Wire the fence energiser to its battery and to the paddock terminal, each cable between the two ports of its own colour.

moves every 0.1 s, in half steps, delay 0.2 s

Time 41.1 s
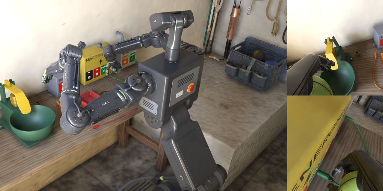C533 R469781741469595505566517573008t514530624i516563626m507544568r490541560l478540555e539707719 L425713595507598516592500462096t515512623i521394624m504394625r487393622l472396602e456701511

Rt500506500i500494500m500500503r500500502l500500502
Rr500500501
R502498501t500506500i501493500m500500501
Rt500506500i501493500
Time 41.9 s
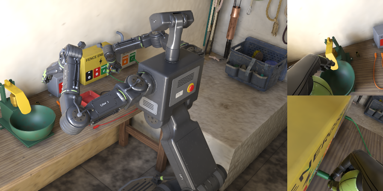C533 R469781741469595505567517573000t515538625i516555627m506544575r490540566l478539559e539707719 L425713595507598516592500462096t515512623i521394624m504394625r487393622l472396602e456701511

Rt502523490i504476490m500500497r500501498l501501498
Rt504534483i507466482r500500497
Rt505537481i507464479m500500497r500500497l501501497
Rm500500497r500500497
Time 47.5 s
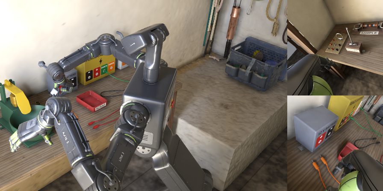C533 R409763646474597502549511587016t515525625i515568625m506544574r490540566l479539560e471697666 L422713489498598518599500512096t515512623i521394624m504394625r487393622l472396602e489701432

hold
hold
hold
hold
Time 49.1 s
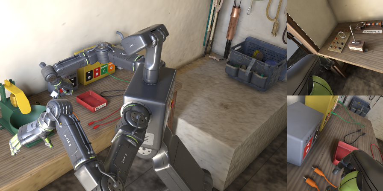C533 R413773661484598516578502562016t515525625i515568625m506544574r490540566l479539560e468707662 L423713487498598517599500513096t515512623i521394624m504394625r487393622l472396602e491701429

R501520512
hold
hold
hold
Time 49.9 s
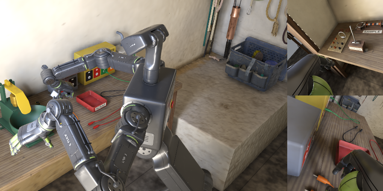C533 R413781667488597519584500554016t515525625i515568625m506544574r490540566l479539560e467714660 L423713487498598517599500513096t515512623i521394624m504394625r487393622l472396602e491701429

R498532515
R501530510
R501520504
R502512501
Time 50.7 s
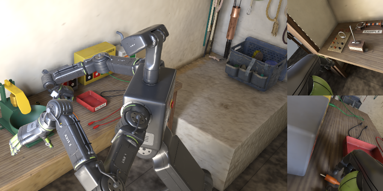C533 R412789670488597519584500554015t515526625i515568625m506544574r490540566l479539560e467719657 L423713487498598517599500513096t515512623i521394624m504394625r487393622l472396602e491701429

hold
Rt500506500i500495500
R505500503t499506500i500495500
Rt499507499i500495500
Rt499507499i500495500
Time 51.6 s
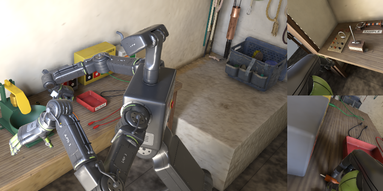C533 R413789671488597519585500553002t515534625i516558626m506544574r490540566l479539560e467719658 L423713487498598517599500513096t515512623i521394624m504394625r487393622l472396602e491701429

Rt502523490i504478489l501500497
Ri503479491m500500497r500500497
Rt502523491m500500497r500500497l501501497
Rm500500497
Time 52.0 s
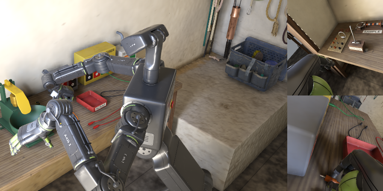C533 R413789671488597519585500553000t515535624i516556625m506544571r490540563l479539557e467719658 L423713487498598517599500513096t515512623i521394624m504394625r487393622l472396602e491701429

Ri503478490m500500497r500500497l500500498
Rm500500497r500500497l500500498
hold
Rt504522491m500500497r499501498l500501498
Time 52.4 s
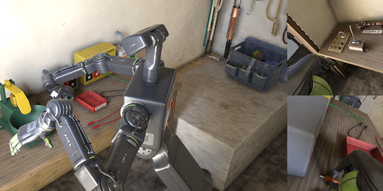C533 R413789671488597519585499553000t514536624i516556625m506544567r491540560l479539554e467719658 L423713487498598517599500513096t515512623i521394624m504394625r487393622l472396602e491701429

hold
hold
Ri504479491m500501498r500501499l500501499
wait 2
R502494501r500501499l500501499
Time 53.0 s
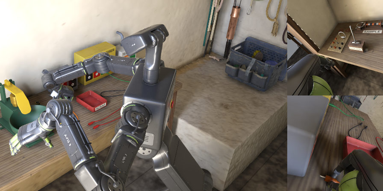C533 R413789671488597519585499553000t515536624i516556625m506545563r490541557l479541552e467719658 L423713487498598517599500513096t515512623i521394624m504394625r487393622l472396602e491701429

R502484501
R506464507
R514446513
R523426523500498500500
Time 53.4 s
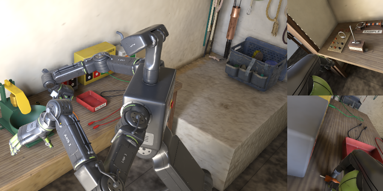C533 R413787671489597519584499554000t515536624i516557625m506545563r490542556l478542551e467718658 L423713487498598517599500513096t515512623i521394624m504394625r487393622l472396602e491701429

R531412531500496500500e535446551
R537404537500496500500
R543402542500496500500e545436550
R546408547499496498500e549428543
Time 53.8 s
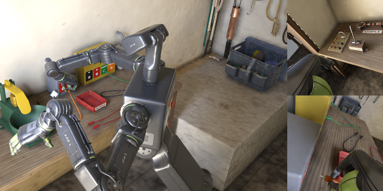C533 R418771676488597519583500555000t515536624i516557625m506545563r490542556l478542551e472710667 L423713487498598517599500513096t515512623i521394624m504394625r487393622l472396602e491701429

R552418552499496498500t505522491r499501500e552428540
R560438560499496498500e563446541
R569454568499496498500
R573470576499496498500t504519493i503482492
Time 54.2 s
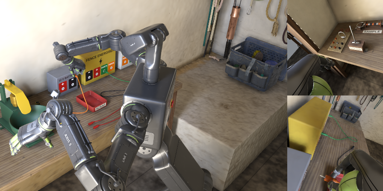C533 R428752686487597519581500558000t515536624i516556625m506545563r490542556l478542551e483695677 L423713487498598517599500513096t515512623i521394624m504394625r487393622l472396602e492701429

R578482580500496500500t503516494i503484493
R579484584500496500500t502509497i502490496r500501499
R579484584502494499500i501491497
R580484582t501510497
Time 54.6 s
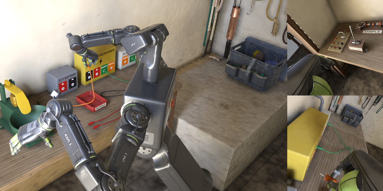C533 R444746703487598518579500561001t517535624i517557625m506545563r489543556l478542551e501692687 L423713487498598517599500513096t515512623i521394624m504394625r487393622l472396602e492701429

R580486580502496499500
R578490580499496498500
R578494580499494498500
R580500580502494499500
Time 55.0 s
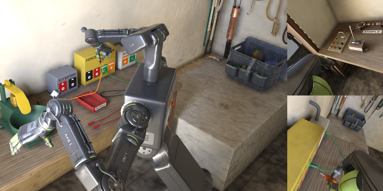C533 R461744721487597518577499564001t517535624i516557625m506545563r490543555l478542550e521694692 L423713487498598517599500513096t515512623i521394624m504394625r487393622l472396602e492701429

R580504580
R580506580502496499500t500512496i502487495
R580510580502494499500t500510497i502490496
R579514578t500512496i502488495
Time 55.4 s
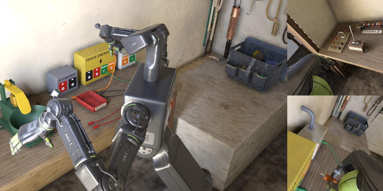C533 R478744739487598517575498566001t517535624i516557625m506545563r490543555l478542550e537699693 L423713487498598517599500513096t515512623i521394624m504394625r487393622l472396602e492701429

R579520576502496499500t501515495i502486495e544520488
R575532569502494499500t502517494i503484494e540522487
R571548561502494499500t502519493i503482493e536520488
R560566546502496499500t502521492i504480491e526514491
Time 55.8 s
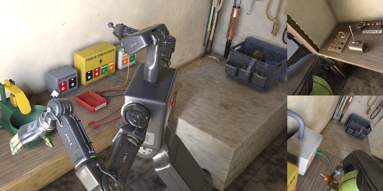C533 R495749756487598517572498569001t516535624i516557625m506545563r490543555l478542550e548703691 L423713487498598517599500513096t515512623i521394624m504394625r487393622l472396602e492701429

R550582532502496499500t502522492i504479491
R536590519500496500500
R524586510500496500500
R507568509
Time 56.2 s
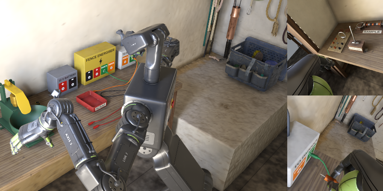C533 R508765766486598517570497572000t516536624i516556625m506545563r490543555l478542550e554706690 L423713487498598517599500513096t515512623i521394624m504394625r487393622l472396602e492701429

R495550512
R489528511
R490510509
R493500504t501518493i503482492
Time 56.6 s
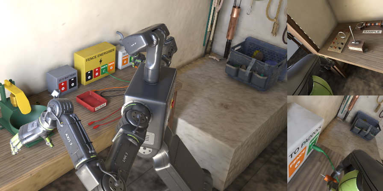C533 R509779769486598517568497573000t516536624i516556625m506545563r490543555l478542550e550705691 L423713487498598517599500513096t515512623i521394624m504394625r487393622l472396602e492701429

Rt500512496i502488496
Rt500509497i502490497
hold
Ri502489496
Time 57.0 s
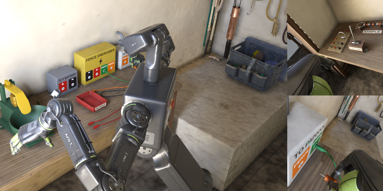C533 R508780770486598517569497573001t516535624i516557625m506545563r490543555l478542550e546704692 L423713487498599517599500513096t515512623i521394624m504394625r487393622l472396602e492701429

hold
hold
R497498497
hold
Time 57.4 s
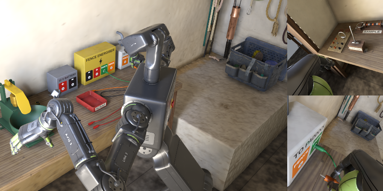C533 R508780770486598517569497573001t516535624i516557625m506545563r490543555l478542550e546704692 L423713487498599517599500513096t515512623i521394624m504394625r487393622l472396602e492701429

hold
R499496498
R499496498500498500500
R498496501t501510497i501491497
R493496506
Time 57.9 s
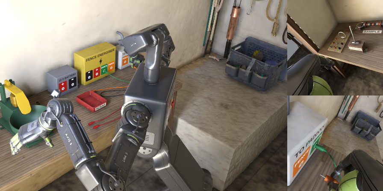C533 R507780769486598517569497573001t516535624i516557625m506545563r490543555l478542550e546704692 L423713487498599517599500513096t515512623i521394624m504394625r487393622l472396602e492701429

R487496512502500499500t501509497i501492497
R478496518
R475496523e456498506
R475494523e455502504
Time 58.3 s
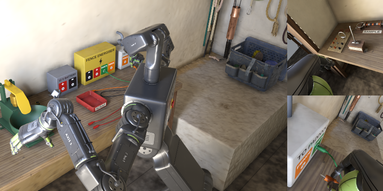C533 R506779771486597517568497573001t516535624i516557625m506545563r490543555l478542550e544703692 L423713487498599517599500513096t515512623i521394624m504394625r487393622l472396602e492701429

R480494518t501508498e466506503 Le498500501
R487494512
Rr500500501
R498498501
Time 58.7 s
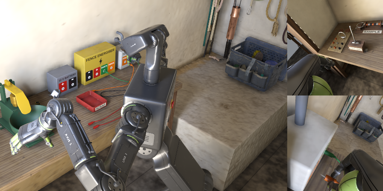C533 R501779776486597518568497573001t516535624i516557625m506545563r490543555l478542550e535704693 L423713487498599517599500513096t515512623i521394624m504394625r487393622l472396602e491701429

hold
hold
hold
R499496498
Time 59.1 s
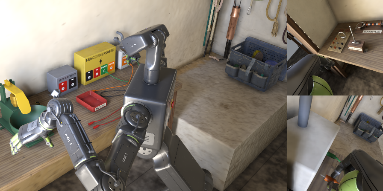C533 R500779776486597518568497573001t516534624i516557625m506545563r490543556l478542551e533704693 L423713487498599517599500513096t515512623i521394624m504394625r487393622l472396602e491701429

R498496501
R494496502
R493498504
R493498504
R491498507
R491496505
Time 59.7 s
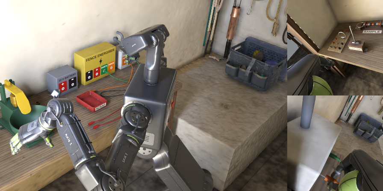C533 R499779777486597518568497573001t516534624i516557625m506545563r490543556l478542551e532704693 L423713487498599517599500513096t515512623i521394624m504394625r487393622l472396602e491701429

R493496504
hold
R496498501
hold
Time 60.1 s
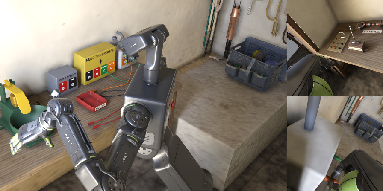C533 R497779779486597518568497573001t515534624i516557625m506545563r490543556l478542551e529704693 L423713487498599517599500513096t515512623i521394624m504394625r487393622l472396602e491701429

hold
Rt501510497l500500501
Rt502511497i502490497
Rt502514495i502487495
Rt502516495i502485495r500500499l501500500
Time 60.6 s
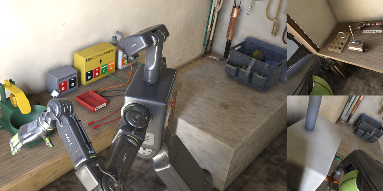C533 R497779779486597518568497573001t515534624i516557625m506545563r490543556l478542551e528704693 L423713487498598517599500513096t515512623i521394624m504394625r487393622l472396602e491701429

Rt502517494i503483493
R498498501
hold
Rt503517494
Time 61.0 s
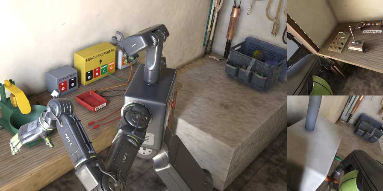C533 R497779779486597518568497573000t515536624i516557626m506545563r490543556l478542551e528704693 L423713487498599517599500513096t515512623i521394624m504394625r487393622l472396602e491701429

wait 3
R496498501
R495498504
R493498504
R492498502
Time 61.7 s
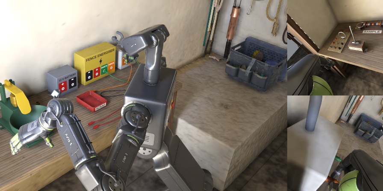C533 R497779779486597518568497573000t515535624i516556625m506545563r490543556l478542551e527705693 L423713487498598517599500513096t515512623i521394624m504394625r487393622l472396602e491701429

R494498502
R494498502
hold
hold
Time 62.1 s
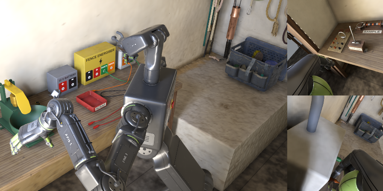C533 R497779780486597518568497573000t514535624i516556625m506545563r490543556l478542551e526705693 L423713487498598517599500513096t515512623i521394624m504394625r487393622l472396602e491701429

R498498499t502509497i501491497
R501498496502498499500t501500500i500499500
R504500493502498501500t500498500i500502500
R508502490t500496500i500504500
R515504486502500501500t499496500
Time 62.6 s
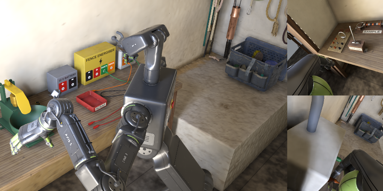C533 R496779779486597518568496574001t515535624i516557626m506545563r490543556l478542551e527705693 L423713487498598517599500513096t515512623i521394624m504394625r487393622l472396602e491701429

R518506483503498503500
R518504483t500499500i499502500m500500502r500499502l500499501
R511502487501500504500i499502500m500500504r500498506l501498505
R504500493m500499504r500499504l500499503
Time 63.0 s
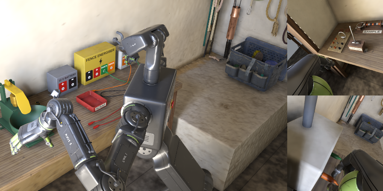C533 R499780777484597520567496574008t514530624i516561626m506545563r490543556l478542551e533704693 L423713487498599517599500513096t515512623i521394624m504394625r487393622l472396602e491701429

Rm500499507r500498506l500498505
Rm500500505l500499504
Rm500501504
Rt501505500i501494500m500500504r500500502l501500502
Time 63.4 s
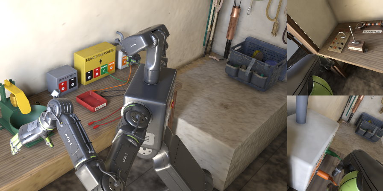C533 R500781776483596520567497574008t514530624i515563626m506544568r490541561l478540555e537704693 L423713487498599517599500513096t515512623i521394624m504394625r487393622l472396602e491701429

Rr500500502
Ri501494500
Rt500504500i501494500
Rt500504500i501494500
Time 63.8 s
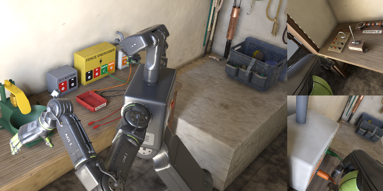C533 R500781776483596520567497574003t515534624i516559626m507544574r490540565l479539559e537704693 L423713487498599517599500513096t515512623i521394624m504394625r487393622l472396602e491701429

Rt500504500i501493499
Rt500505500i500498499
Rt500506499
Rt500508499
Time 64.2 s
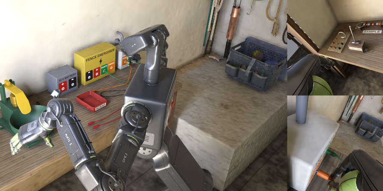C533 R501781776483596520567497574000t515536625i517555626m506544574r490540566l479539559e537704693 L423713487498599517599500513096t515512623i521394624m504394625r487393622l472396602e491701429

Rt501510497i501491497
Rt503522492i504478491m500500498r500500498l500500498
Rt505533484i507467483m500500497r500500497
Rt505537481i508464479m500500497r500500497l501500497
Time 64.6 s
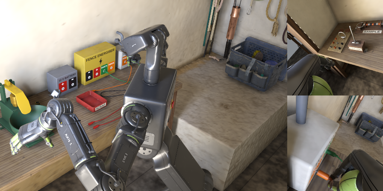C533 R500781776483596520567497574000t514537626i516554626m506544574r490540566l479539559e537704693 L423713487498599517599500513096t515512623i521394624m504394625r487393622l472396602e491701429

R496498499t505535482m500500497r500500497
R490496503i507468481m500500497r500500497l501501498
R485496504m500500497r500500497l500500498
R481496505t509532484m500500497r500500497l500500498
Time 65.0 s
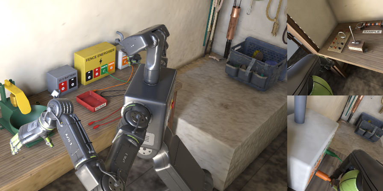C533 R501781776483596520567497574000t512543623i517549625m507544571r490540563l479539556e537704693 L423713487498599517599500513096t515512623i521394624m504394625r487393622l472396602e491701429

R477496508m500500497l500500498
R475496509m500500497r500501497l500501498
R474498509m500500497l500501498
R472498512
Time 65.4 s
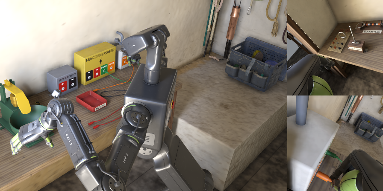C533 R500780777484597520568496573000t509542623i517549625m507544567r490540559l479540554e534704693 L423713487498598517599500513096t515512623i521394624m504394625r487393622l472396602e491701429

R470496512m500501498r500501499l500501499
R468494513502496501500
R466496513r500501499l500501499
R466496513r499501499
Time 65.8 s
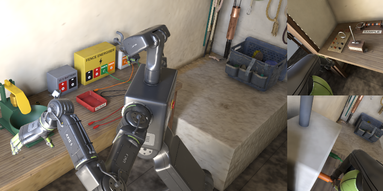C533 R499781778485597520568496573000t508543623i517550625m507544564r490541557l478541552e530705693 L424713487498598517599500513096t515512623i521394624m504394625r487393622l472396602e491701429

hold
R468496513r500501499
hold
Rr500501500
